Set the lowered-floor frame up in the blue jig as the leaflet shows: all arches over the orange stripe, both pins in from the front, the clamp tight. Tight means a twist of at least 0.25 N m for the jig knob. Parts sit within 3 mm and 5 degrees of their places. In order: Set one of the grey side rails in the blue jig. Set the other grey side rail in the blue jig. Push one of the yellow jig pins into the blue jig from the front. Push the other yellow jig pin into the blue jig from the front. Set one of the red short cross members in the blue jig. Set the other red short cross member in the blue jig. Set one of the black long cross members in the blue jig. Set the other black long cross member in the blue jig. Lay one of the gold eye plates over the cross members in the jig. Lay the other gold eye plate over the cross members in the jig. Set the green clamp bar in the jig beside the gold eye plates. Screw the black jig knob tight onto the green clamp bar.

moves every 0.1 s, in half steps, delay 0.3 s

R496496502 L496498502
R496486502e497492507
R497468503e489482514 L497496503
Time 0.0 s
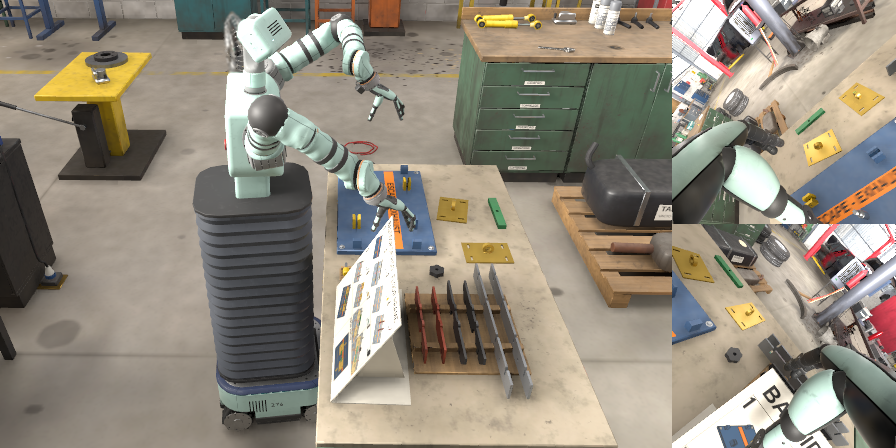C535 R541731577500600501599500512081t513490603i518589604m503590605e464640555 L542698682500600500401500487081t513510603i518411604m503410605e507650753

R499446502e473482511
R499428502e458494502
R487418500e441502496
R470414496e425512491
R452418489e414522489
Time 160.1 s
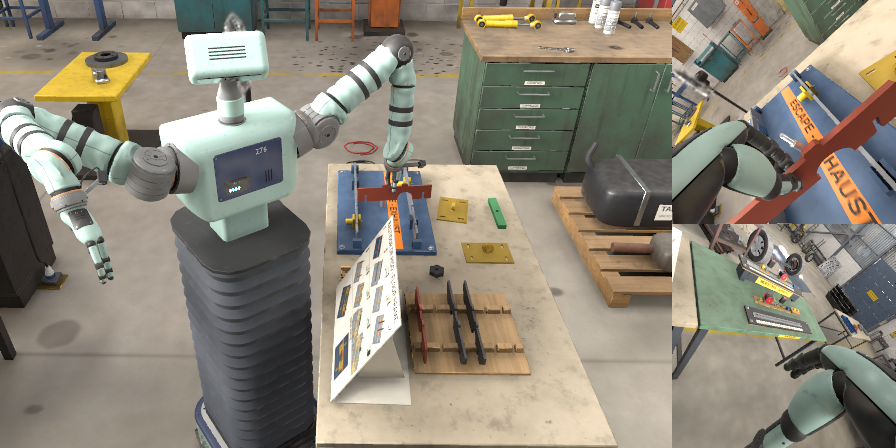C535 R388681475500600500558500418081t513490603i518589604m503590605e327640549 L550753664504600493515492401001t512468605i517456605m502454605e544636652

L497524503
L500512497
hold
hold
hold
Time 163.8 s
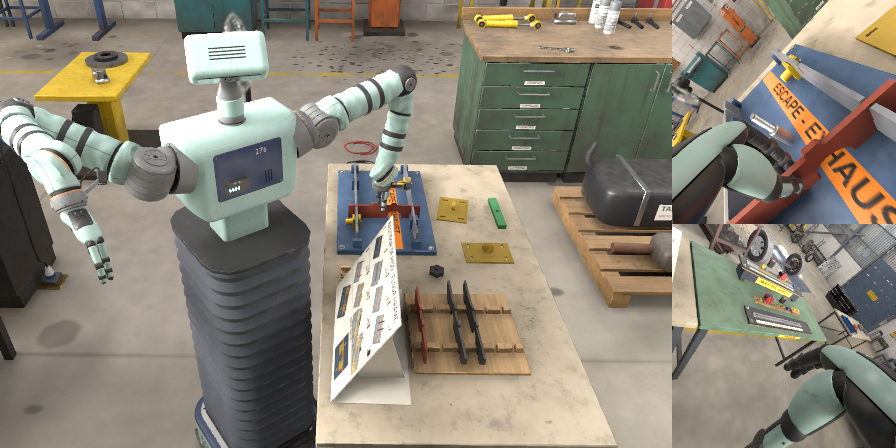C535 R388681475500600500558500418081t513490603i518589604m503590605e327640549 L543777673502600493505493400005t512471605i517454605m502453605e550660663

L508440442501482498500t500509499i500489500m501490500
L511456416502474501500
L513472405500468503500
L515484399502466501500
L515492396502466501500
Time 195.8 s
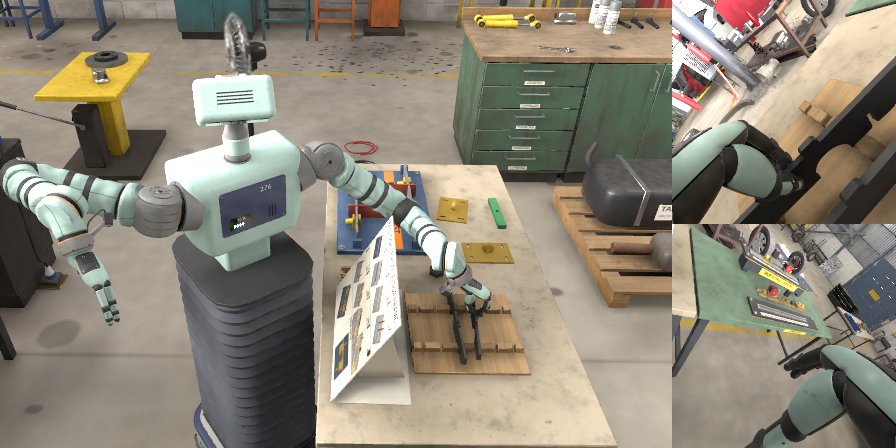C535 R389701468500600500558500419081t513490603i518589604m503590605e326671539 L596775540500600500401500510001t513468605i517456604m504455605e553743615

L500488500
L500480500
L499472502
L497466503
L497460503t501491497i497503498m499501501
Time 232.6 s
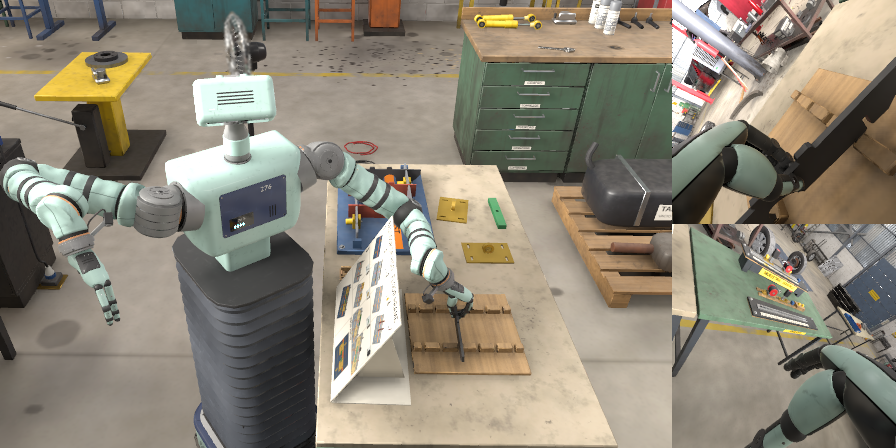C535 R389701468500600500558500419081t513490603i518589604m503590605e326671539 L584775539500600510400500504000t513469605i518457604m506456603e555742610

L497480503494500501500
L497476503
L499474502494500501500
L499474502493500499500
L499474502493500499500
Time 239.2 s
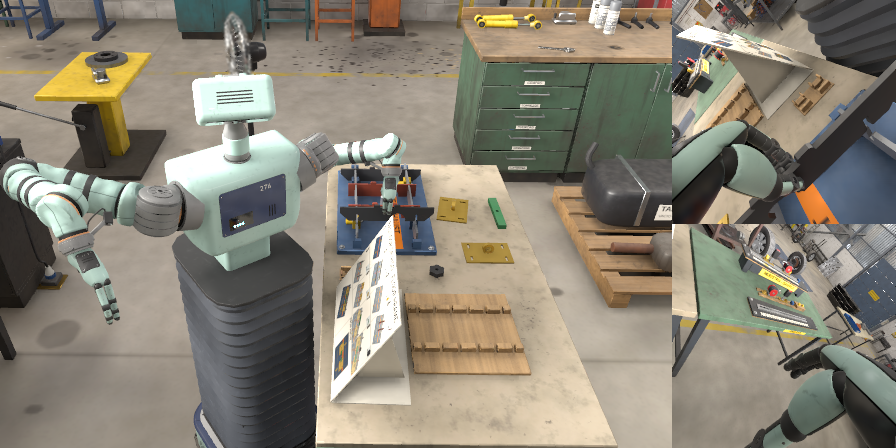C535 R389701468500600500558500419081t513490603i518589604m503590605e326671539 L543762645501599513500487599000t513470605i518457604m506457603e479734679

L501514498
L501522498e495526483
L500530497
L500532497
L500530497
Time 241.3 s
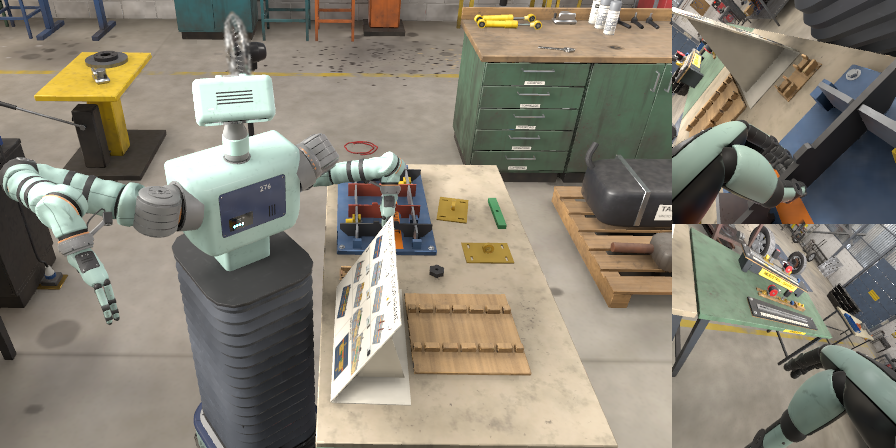C535 R389701468500600500558500419081t513490603i518589604m503590605e326671539 L543778644501599514500486599015t513477605i518449605m506449604e476745671

Li499499500
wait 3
L501496498
L501486498
L501470498
L507450498e514472524
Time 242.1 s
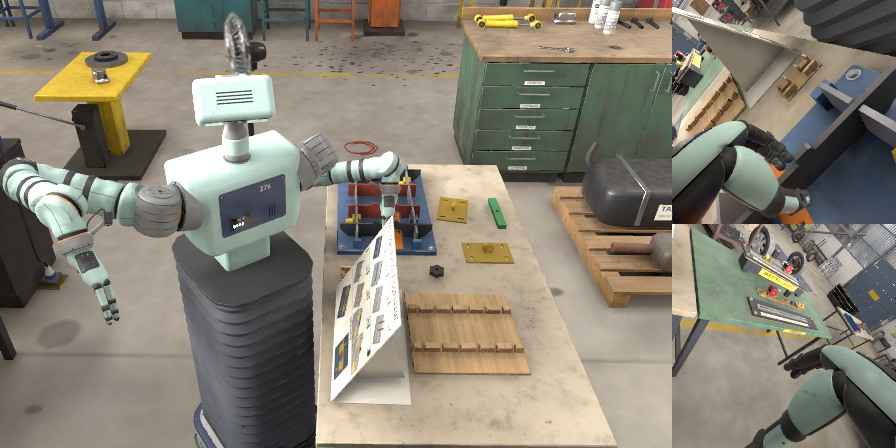C535 R389701468500600500558500419081t513490603i518589604m503590605e326671539 L543778644501599514500486599033t513484605i517438605m504438605e476745671

L518434497e528462533
L539434493498500499500
L567446487497500495500m499500500
L586460482495500493500
L598476481495500493500e592502494
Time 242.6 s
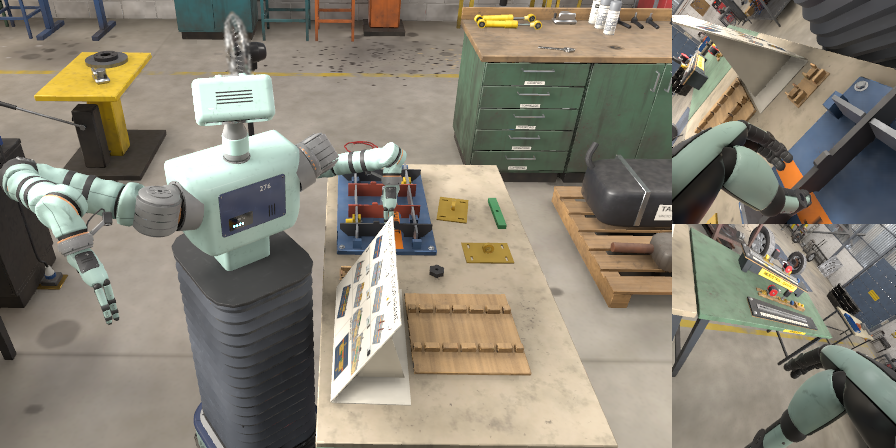C535 R389701468500600500558500419081t513490603i518589604m503590605e326671539 L544770644501599514500486599033t513484605i517438605m504438605e480739676

L600488481495500491500e590512480
L599492480495502491500e585512474
L599494480496502492500e585510468
L599496480496500492500
L599498480496500489500
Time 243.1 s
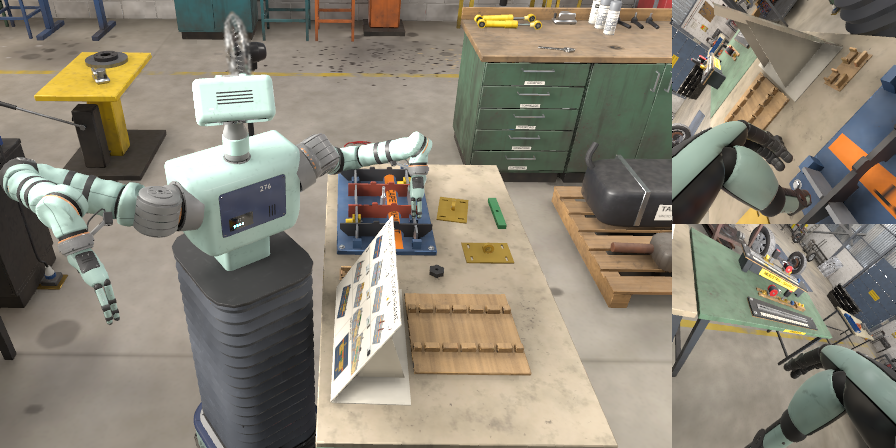C535 R389701468500600500558500419081t513490603i518589604m503590605e326671539 L568759640506599510500490600033t513484605i517438605m503438605e503735678

L599498480496500489500
L599500480496500492500
L599502480498500490500e576500441
L599504480496500489500
L596510480496500489500
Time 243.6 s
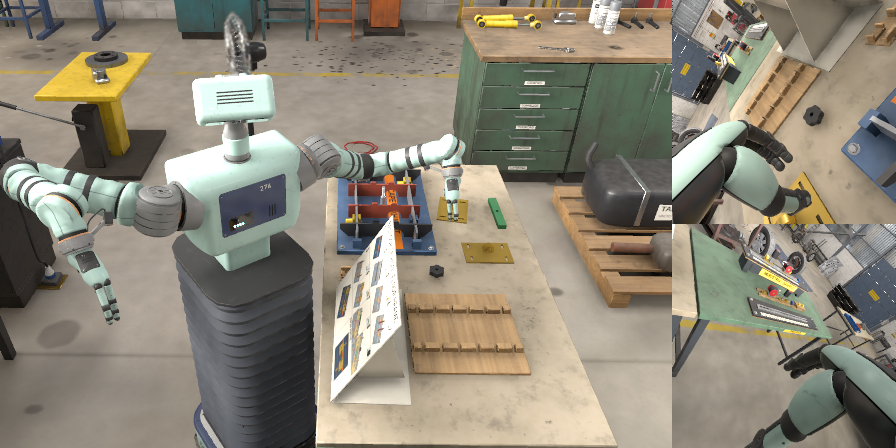C535 R389701468500600500558500419081t513490603i518589604m503590605e326671539 L595758634513599505501495600033t513484605i517438605m503438605e526736668

L578526483498500490500
L547546489
L521554494
L504548498
L497532500
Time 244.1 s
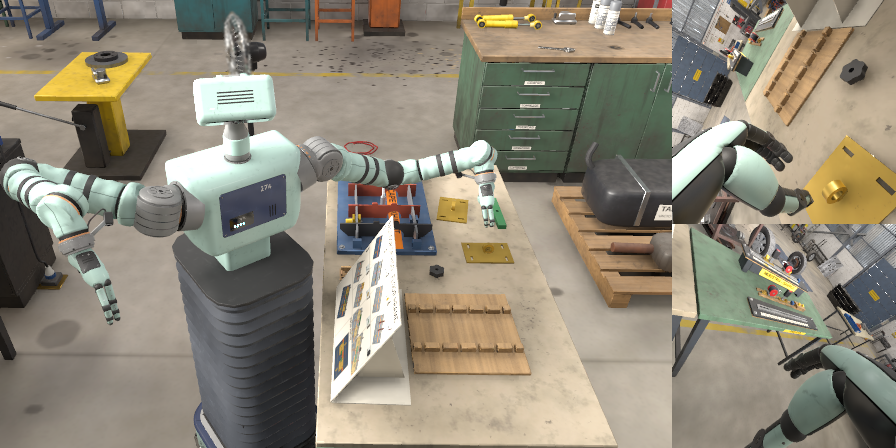C535 R389701468500600500558500419081t513490603i518589604m503590605e326671539 L621762629519598500501500600033t513484605i517438605m503438605e546733651

L498512499
hold
hold
L497510500498500499500
L494526501
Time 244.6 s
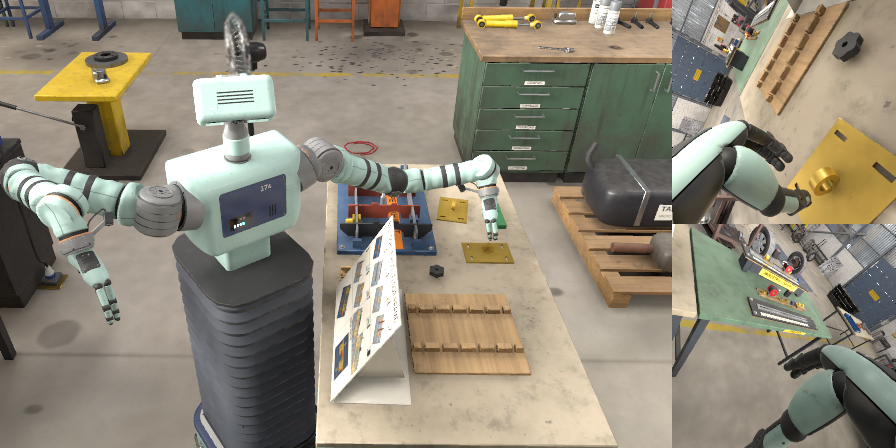C535 R389701468500600500558500419081t513490603i518589604m503590605e326671539 L624772629521598501501499600033t513484605i517438605m503438605e547736647

L496534499
L497536500500502500500
L498532499
L498522499
L498510499
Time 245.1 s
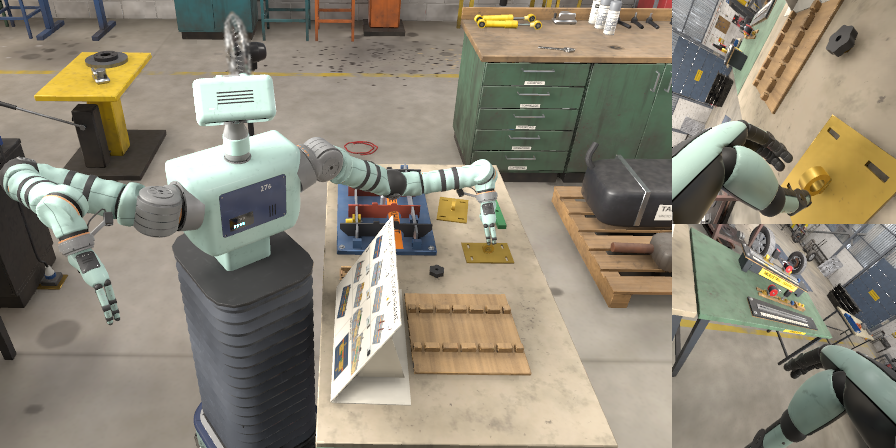C535 R389701468500600500558500419081t513490603i518589604m503590605e326671539 L624778629521598500501500600033t513484605i517438605m503438605e546738646

hold
hold
L499496502
Lt500492500i500506500m500506500
Lt500483499i501509500m500510500
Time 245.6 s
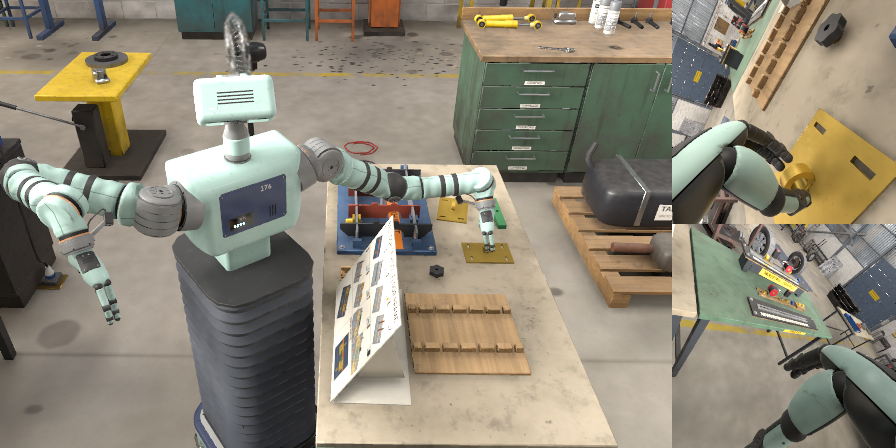C535 R389701468500600500558500419081t513490603i518589604m503590605e326671539 L624783629521598500502500600033t513484605i517438605m503438605e546739644

Lt501478495i501514496m501514494
Lt502478494i500514496m501514494
Lt504477491i499514494m501513493
Lt504476489i499513494m500513493
Lt503475488i499513494
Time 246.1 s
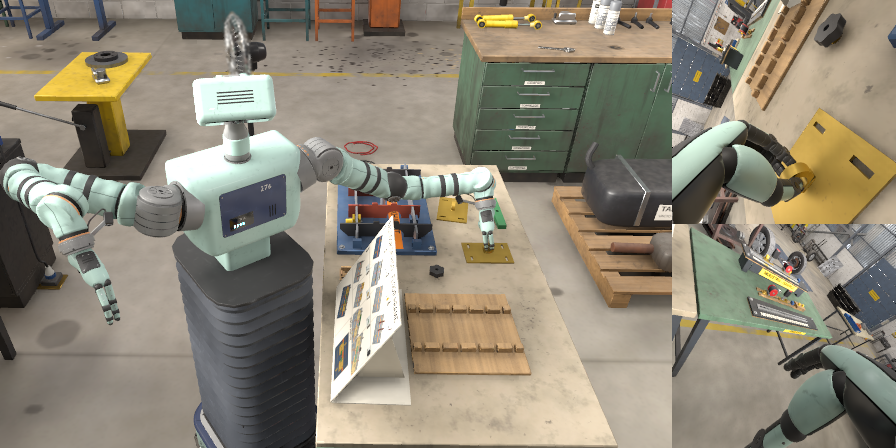C535 R389701468500600500558500419081t513490603i518589604m503590605e326671539 L624783629521598500502500600008t513470604i518449604m504449603e546739644

hold
Lt502475488
Lm502512493
hold
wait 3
L499494502
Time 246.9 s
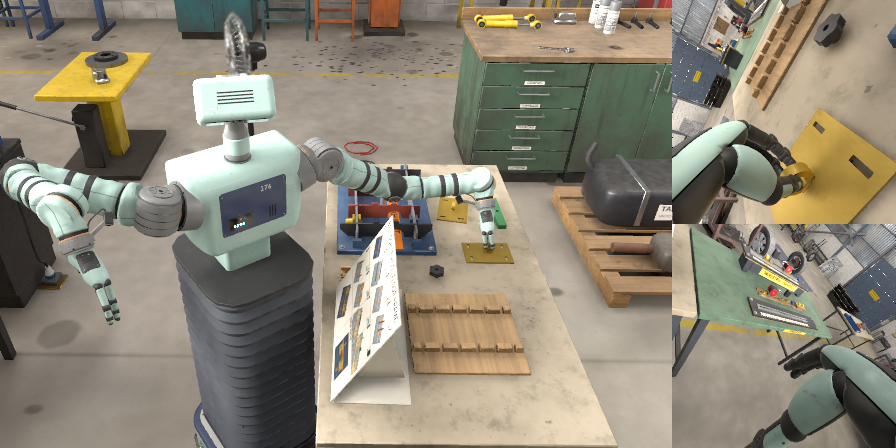C535 R389701468500600500558500419081t513490603i518589604m503590605e326671539 L624784629521598500502500600006t513469604i519450603m503450602e546739644

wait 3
L498490499
L498484499
L498480499
L497478500
L496478499
L496476499
hold
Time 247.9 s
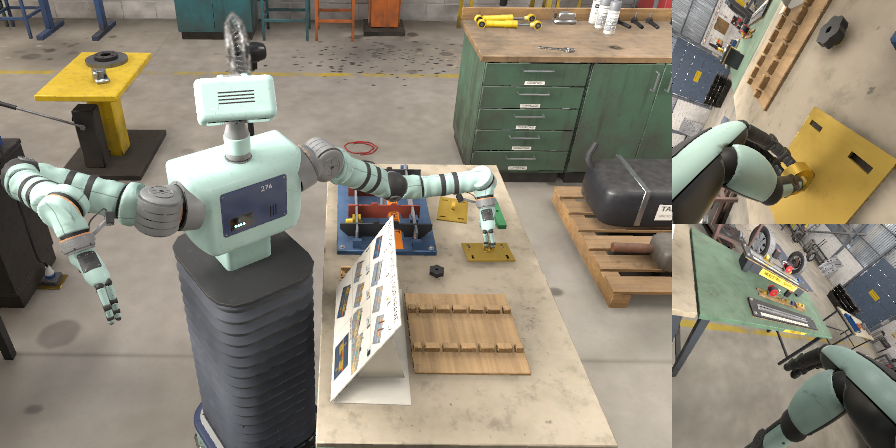C535 R390701468500600500558500419081t513490603i518589604m503590605e326671539 L624782629521598500502500600006t514469604i519450603m503451602e546739645

L498488499
hold
hold
hold
hold
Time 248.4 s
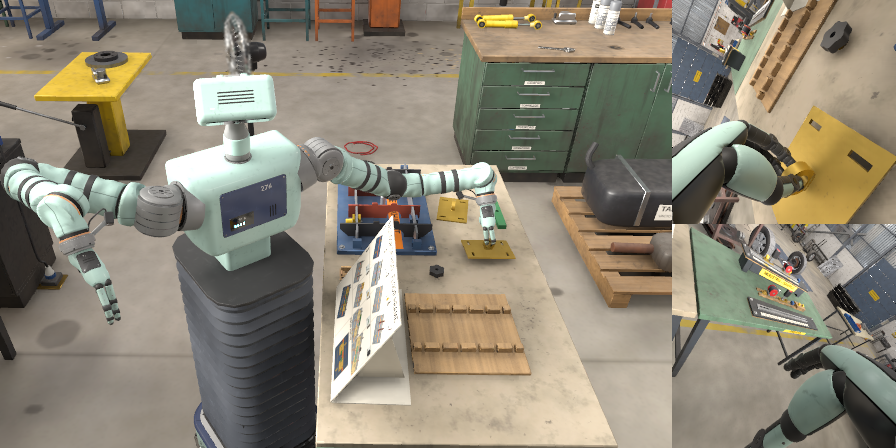C535 R390701468500600500558500419081t513490603i518589604m503590605e326671539 L624779629521598500502500600006t514469604i519450603m503451602e546738645

L496492499
L494492501
L496492499
hold
hold
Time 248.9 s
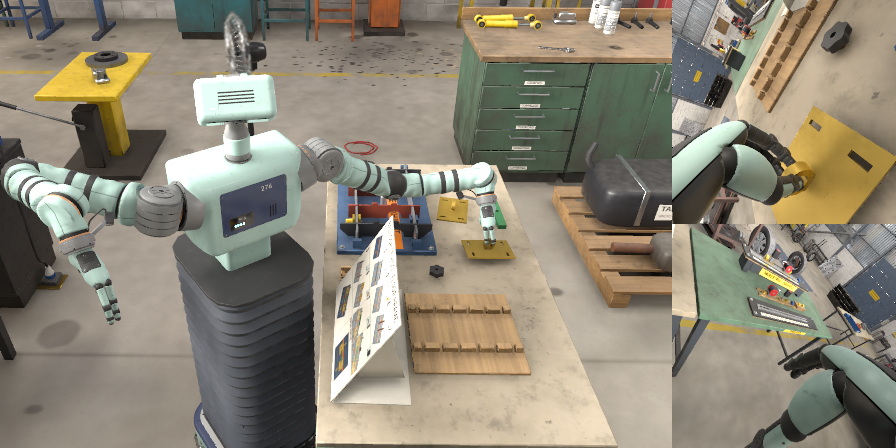C535 R389701468500600500558500419081t513490603i518589604m503590605e326671539 L624779629521598500502500600006t514469604i519450603m503451602e546738646

hold
L496486499
L496482499
L497478500
L497474500
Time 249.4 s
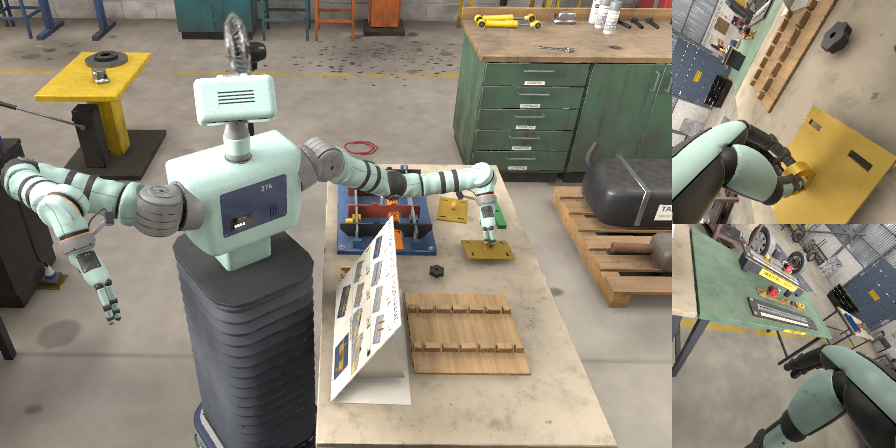C535 R390701468500600500558500419081t513490603i518589604m503590605e326671539 L624779629521598500502500600006t514469604i519450603m503451602e546739646

L497466500
L497458497
L496448499e503490505
L496440502e504486508
L490438510500494500500
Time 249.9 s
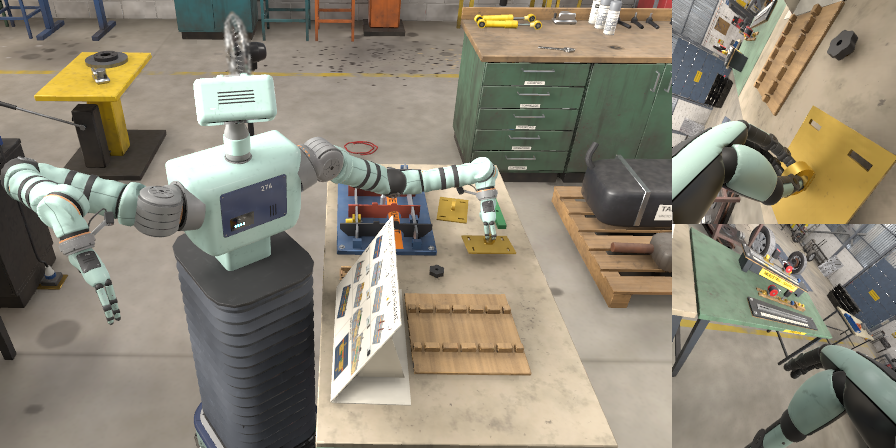C535 R390701468500600500558500419081t513490603i518589604m503590605e326671539 L623775629521598500502500600006t514469604i519450603m503451602e546737647

L479440519500490500500
L471444530500486500500
L464450535500482500500
L455458546500478500500
L446466557500472500500
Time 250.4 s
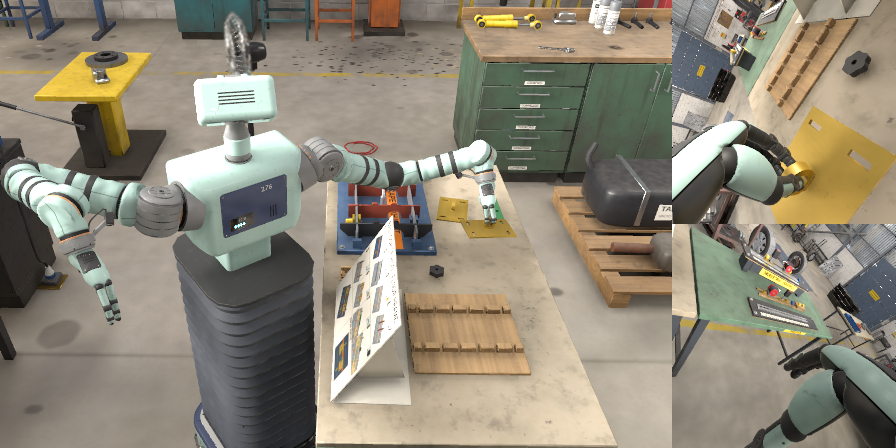C535 R390701468500600500558500419081t513490603i518589604m503590605e326671539 L621759632521598501496499600006t514469604i519450603m503451602e545734652

L440476565500468500500
L436484569503466500500e426518541
L434490572503464500500
L434492572502464501500
L434494572502464501500
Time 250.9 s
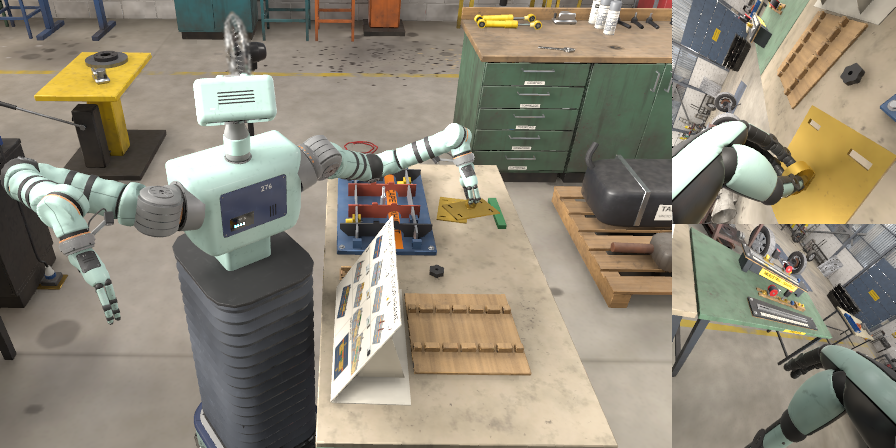C535 R389701468500600500558500419081t513490603i518589604m503590605e326671539 L607752648521598507471499596006t514469604i519450603m503451602e530735666

L434494572502464501500e427510521
L435494574503464503500
L437494572503466503500
L436494569503466503500
L436494569502464501500e438504504
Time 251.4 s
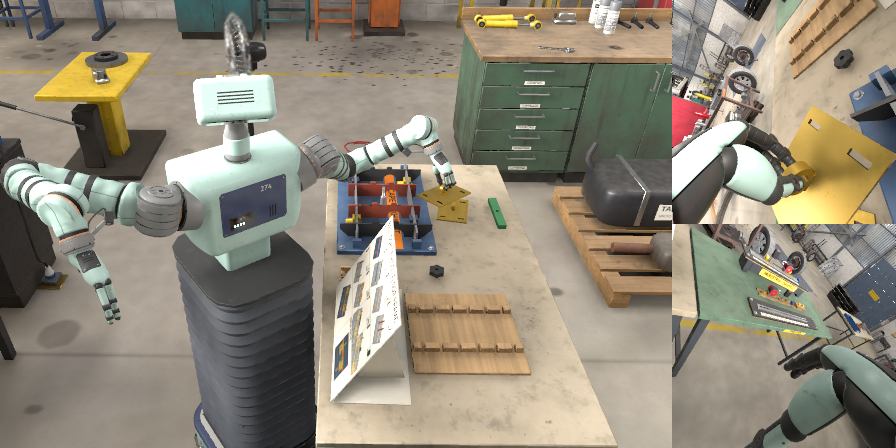C535 R389701468500600500558500419081t513490603i518589604m503590605e326671539 L589751668516597516440497580006t514469604i519450603m503451602e509739674

L437494572503464503500e442506499
L436494569503464503500
L438494568503466503500
L440494568503466503500
L443494564502466501500e461500494
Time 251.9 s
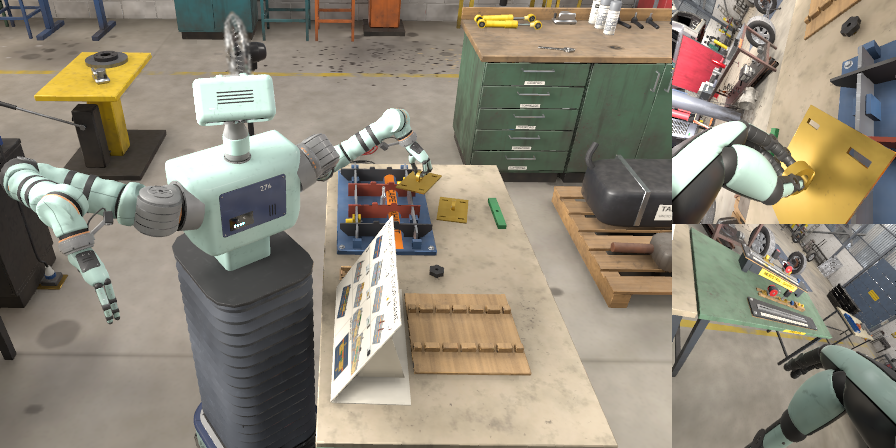C535 R389701468500600500558500419081t513490603i518589604m503590605e326671539 L572752689508597522417495555006t514469604i519450603m503452602e491740676

L445496561502470501500
L449500557503472503500
L454502550503474503500
L460504543502478501500
L468510533502482501500e490512490
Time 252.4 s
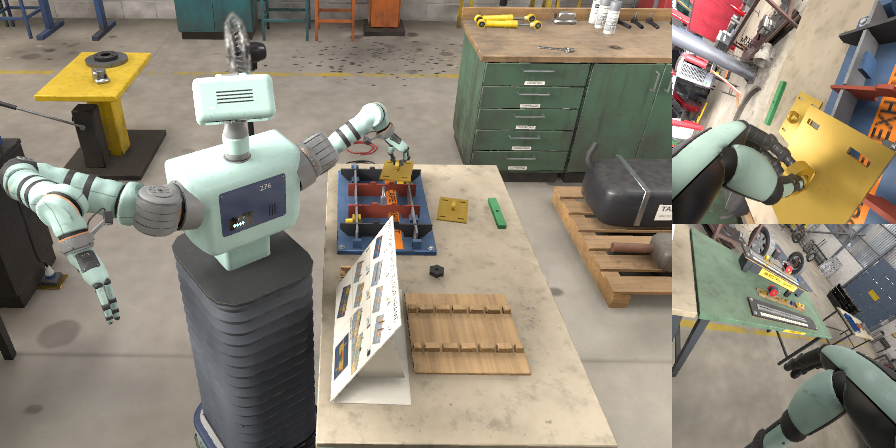C535 R389701468500600500558500419081t513490603i518589604m503590605e326671539 L555752708500597524404493527006t514469604i519450603m503452602e478739676

L477512525502486501500e496514489
L483512517502488501500
L488510511502492501500
L493508505502496501500
L497506500
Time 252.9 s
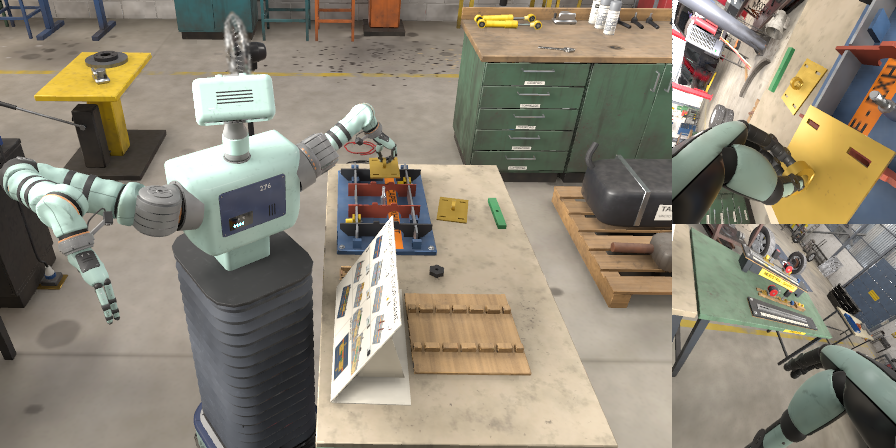C535 R389701468500600500558500419081t513490603i518589604m503590605e326671539 L546756719495597524401492510006t514469604i519450603m503452602e473741674

L500504497
L500500497
hold
hold
L501492496
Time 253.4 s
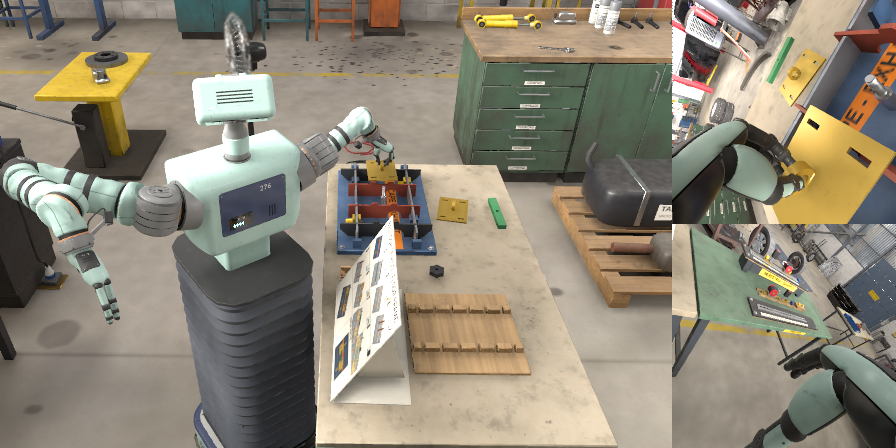C535 R389701468500600500558500419081t513490603i518589604m503590605e326671539 L545760721493597525401491506006t514469604i519450603m503452602e473742672

hold
hold
L501492496
L504492495
hold
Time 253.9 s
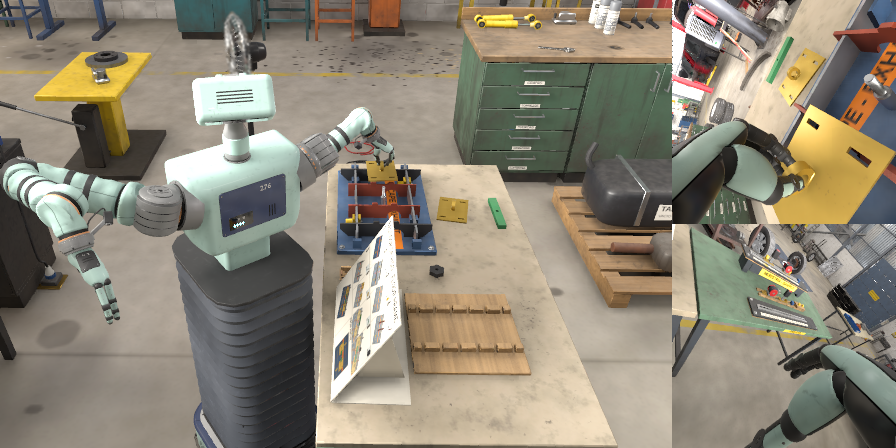C535 R389701468500600500558500419081t513490603i518589604m503590605e326671539 L545760721493597525401491506006t514469604i519450603m503452602e473743672

hold
hold
L500500497500502500500
L500506497501504498500
L500504497501504498500
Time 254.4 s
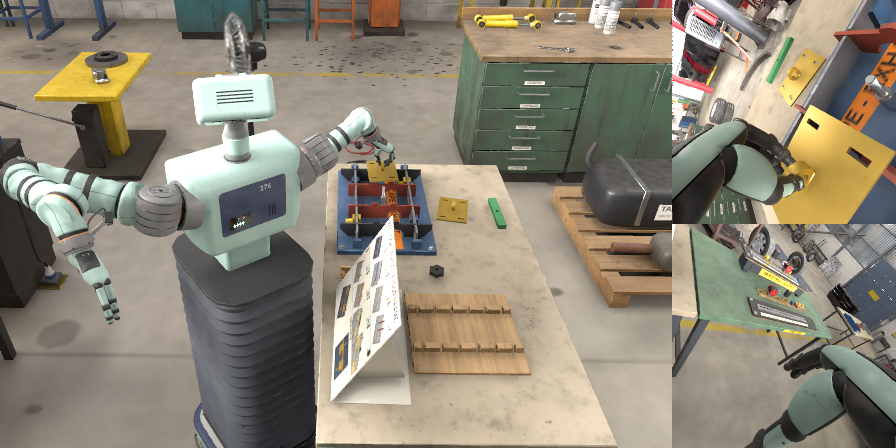C535 R389701468500600500558500419081t513490603i518589604m503590605e326671539 L545760721493597525401491506006t514469604i519450603m503452602e473743672

L498500499500504500500
L500500497
L500500497
L500502497
L500506497
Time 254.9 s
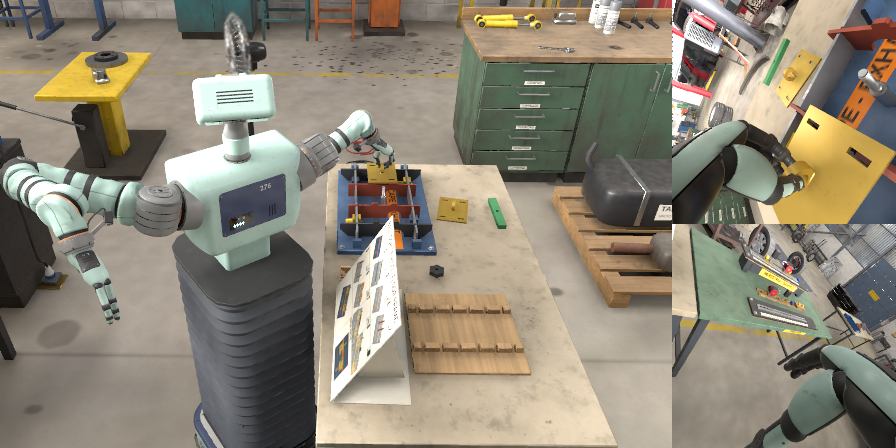C535 R389701468500600500558500419081t513490603i518589604m503590605e326671539 L545763721494597525401491510006t514469604i519450603m503452602e473744671

L501506496
L501502496
L500498497
hold
hold
